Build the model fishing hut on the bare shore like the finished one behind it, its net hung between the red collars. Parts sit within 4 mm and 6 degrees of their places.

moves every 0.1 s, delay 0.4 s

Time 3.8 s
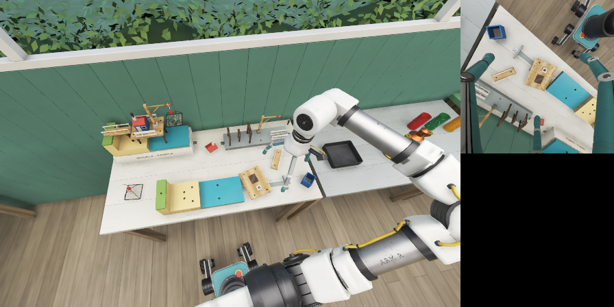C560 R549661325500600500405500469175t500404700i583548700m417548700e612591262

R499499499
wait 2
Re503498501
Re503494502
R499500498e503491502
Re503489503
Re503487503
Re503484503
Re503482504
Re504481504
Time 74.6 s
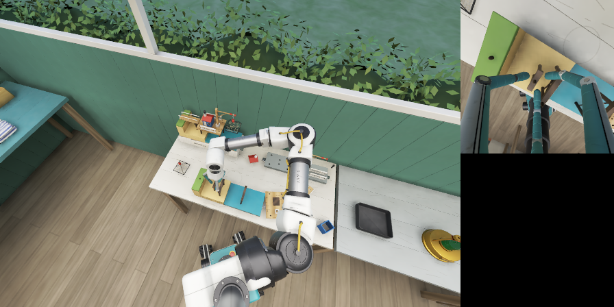C560 R476744341493600501594507468044t500471699i524514699m475514699e564643344

R554492487498523497500t500484500i515509500m486508500e550498479
R555496487498524497500t500484500i515508500m486508500e552501476
R555499486498524497500t500484500i514508500m486508500e553503473
R555500486498525497500t500484500i514508500m485509500
R555501486499525497500t500485500i513508500m487508500
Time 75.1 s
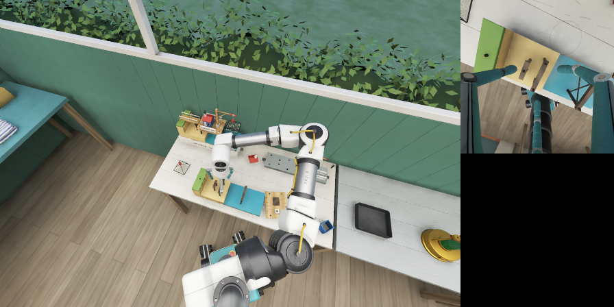C560 R487735339495600501588505452100t500443699i549528699m451528700e578639339

R555502486499525496500t500491500i508505500
R555503486499524496500
R555504486499524496500
R555505486499524496500
R555507487500524496500e548519450
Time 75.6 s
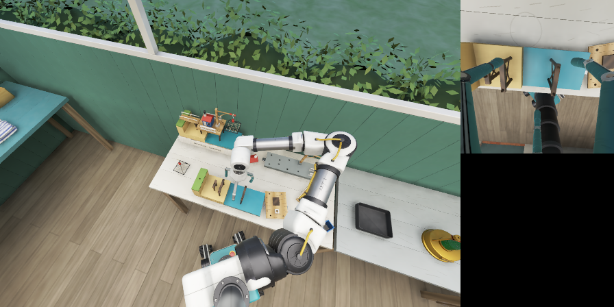C560 R509734333499600500567501425154t500416699i572542700m428542700e598640328

R555509486500524496500e545521447
R555513486500524496500
R555516486500524496500
R555523486500524496500
R552530487501524496500
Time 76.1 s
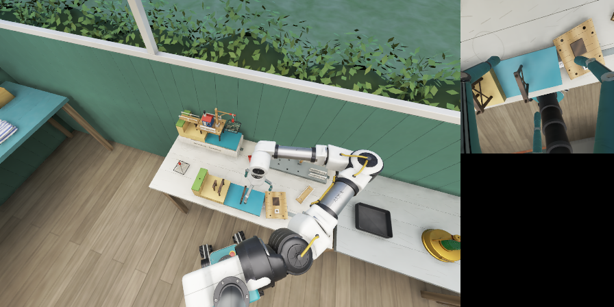C560 R532737328503600499538498408158t500414699i574543699m427543700e616647310

R547540488501521496500
R538547490501517497500
R526544493500511498500
R514535496
R506521498501503499500
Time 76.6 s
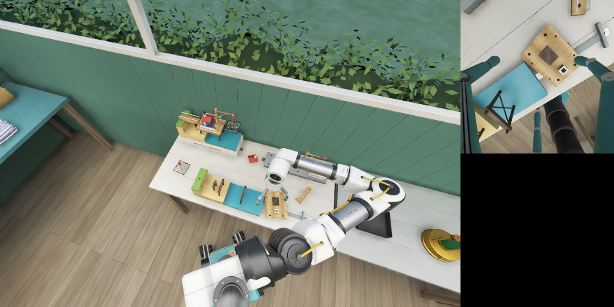C559 R553746324507600498506497400158t500414699i574543699m427543700e628658288

R501510498501501499500
hold
hold
hold
R499504499
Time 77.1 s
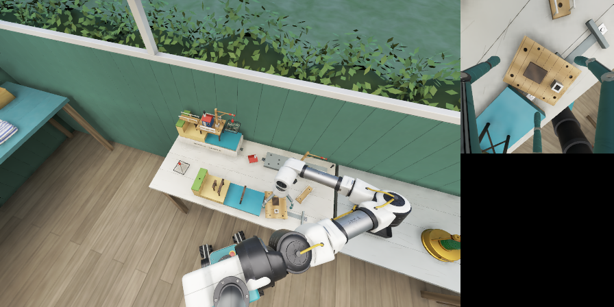C559 R562761322508600497493497400158t500414699i574543699m427543700e629660284

R500510499
R501518498
R501523498
R501523498
R501520498
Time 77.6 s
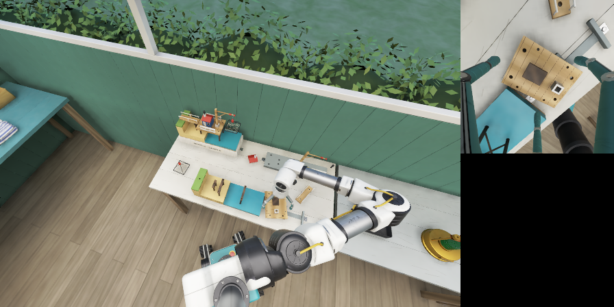C559 R562762322509600497493498400158t500414699i574543699m427543700e629660285

R501513498500501500500
hold
hold
hold
hold
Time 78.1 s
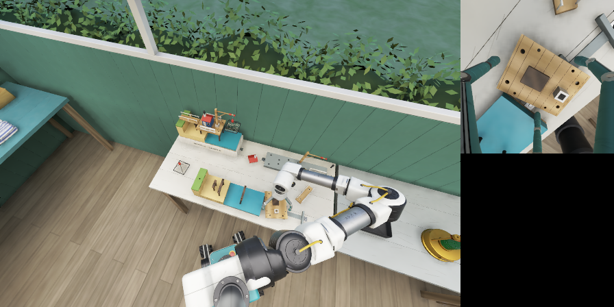C559 R563771321509600497493498400158t500414699i574543699m427543700e628660289

Rt500506500i495497500m504497500
Rt500511500i490494500m509495500
Rt500501500i498499500m501499500
Rt500506501i492496501m508495501
Rt500511501i486492502m514492502
Rt500516501i480488502m520488502
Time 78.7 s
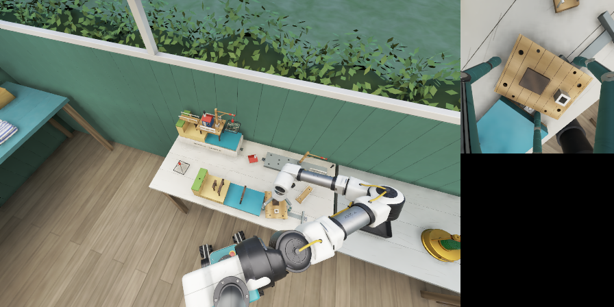C559 R563772321509600497492498400145t500421700i568539700m431540700e628660289

R499499499t500512501m520490502
Ri481490502
hold
Ri480491502
hold
hold
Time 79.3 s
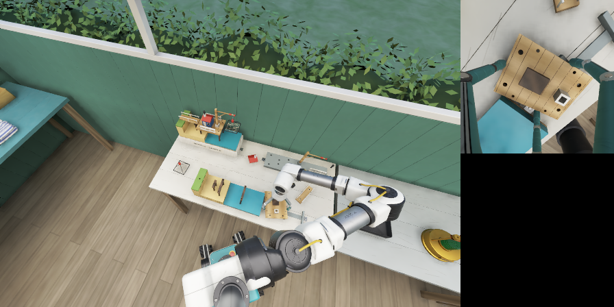C559 R563772321509600497492498400136t500428700i565537700m434537700e628660289

R499492499
R499482499
R499464501
R499449504500499500500
R499438511i480492502m521491502
R498435520500497500500
R498440533499496500500
R498450546499495500500
R497465557499493500500
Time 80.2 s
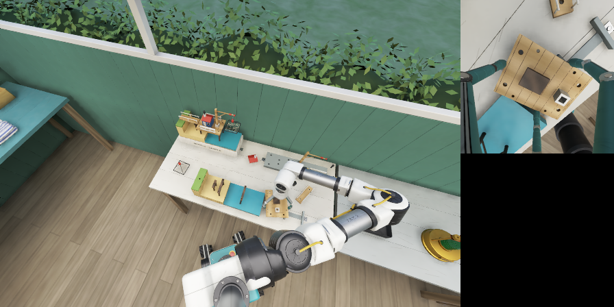C559 R563761322509600497493498400136t500428700i565537700m433537700e630660283

R493478563500491501500
R484487558500486501500
R474491549500482502500
R465492533500479502500
R458492519500477502500
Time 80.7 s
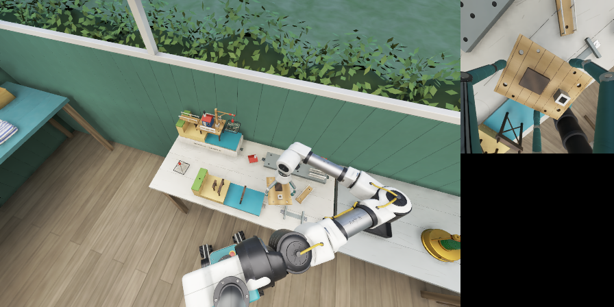C559 R563741338508600497499497400136t500428700i565537700m434537700e627656292

R455492506500476502500i480493502m521492502
R453492497499476502500e480491527
R452492491499476502500e481491525
R452492487500476503500e480491523
R452492483500476503500
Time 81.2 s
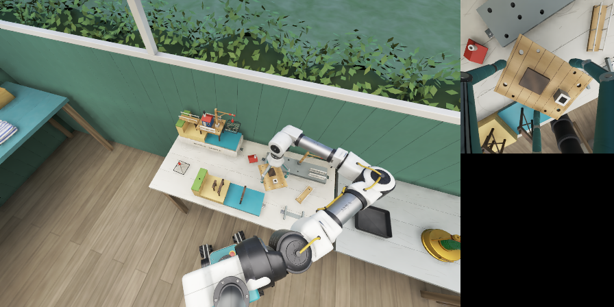C560 R551738354507600498525496403136t500428700i565537700m434537700e617652308

R451492480500476502500
R450492478499476502500
R450493477499476502500
R450494476499476502500
R450494476500476503500e469493524
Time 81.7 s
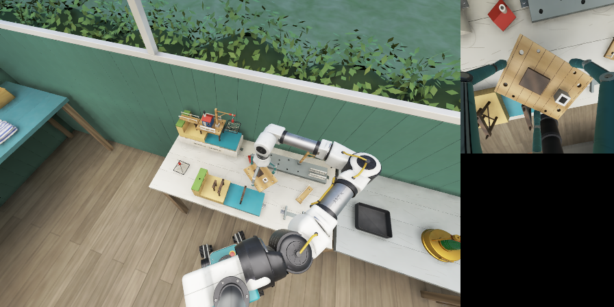C560 R533735351504600499555497417136t500428700i565538700m434538700e608648318

R449495476500476503500t500509501i479493502m522492502e464493525
R450497476500475502500e462494525
R450502476500476502500e461497524
R453507477500477502500
R465513483500483502500
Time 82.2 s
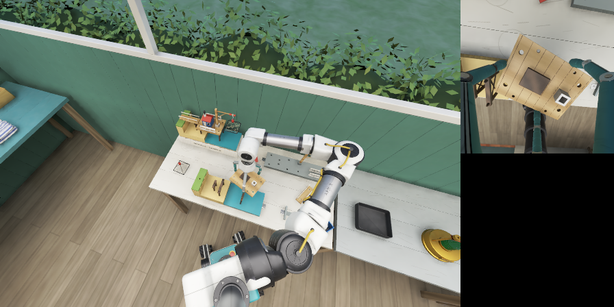C560 R513733343502600499580498439136t500428700i565538700m434538700e595645330

R479515489
R491513494500495501500
hold
hold
hold
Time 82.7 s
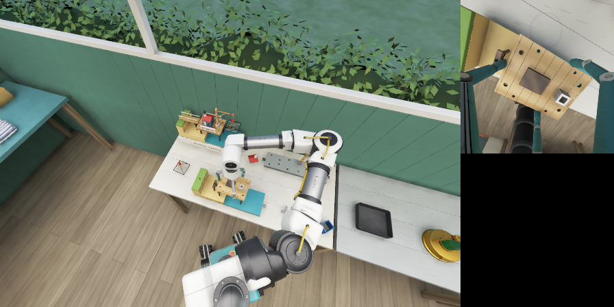C560 R496735335500600500594500466136t500429700i566538700m434538700e582644338

Ri478493501
hold
hold
R501499498501501500500t500508501m521493502
R504500498
R506501497501501501500
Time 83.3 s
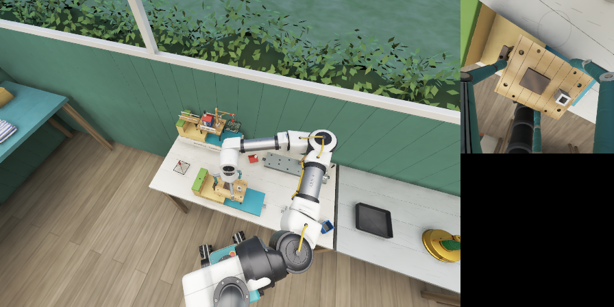C560 R494738334499600500595501469136t500429700i565538700m434538700e581646339

R506501498m522492502
R504501498501500501500
R501501498501500501500
R500501498501500501500
R500501498501500502500
R500501499501500502500
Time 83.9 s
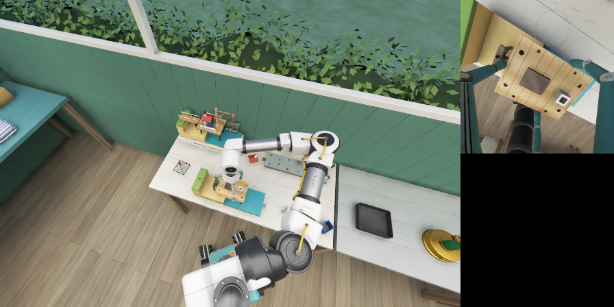C560 R496738334498600501595502468136t500429700i565538700m434538700e583646338

R500501499501500503500
R500501498
R500501498501500502500
R499500499
R498499499
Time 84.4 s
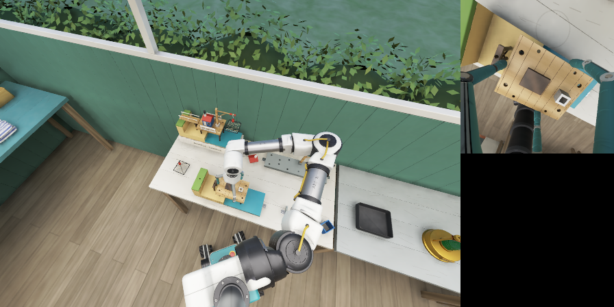C560 R496739334496600502595505468136t500429700i565538700m434538700e585647337

R497499500t500507501i478494502m523493502
R496499500
Ri479494502m522494502
R498500499500500499500
R499501499499500498500m522493502
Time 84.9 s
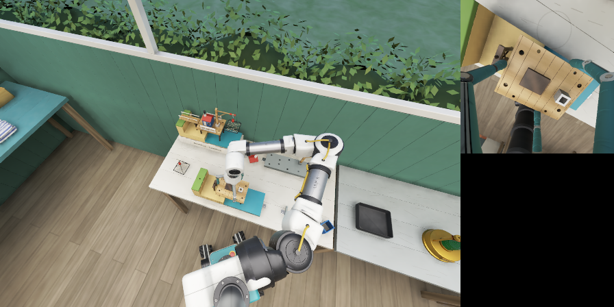C560 R496740334494600503594507468136t500429700i565539700m434539700e586647336

R499502499499500497500i478493501
R498502499499500497500
R498502499499500497500
R498503499499500497500i478494502
R498503499
